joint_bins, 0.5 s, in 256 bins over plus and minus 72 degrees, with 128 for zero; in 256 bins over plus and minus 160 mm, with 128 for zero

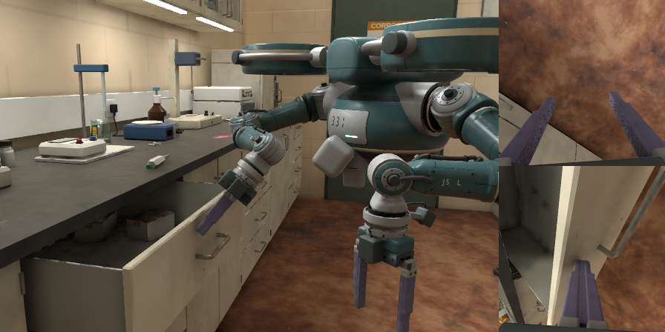R joints 72 26 -90 105 29 -88 21, 445 -94 832, 66 -13 -74, -63 43 -64, 0. L joints 43 63 -50 108 70 -92 37, 306 292 785, 0 0 -100, 0 100 0, 80. Torso joints 475. Camera 802 730 1152, -49 -85 -20, -87 50 1

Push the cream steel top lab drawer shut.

118 141 120 105 80 160 142 0 128 128 128 128 128 128 128 255 128
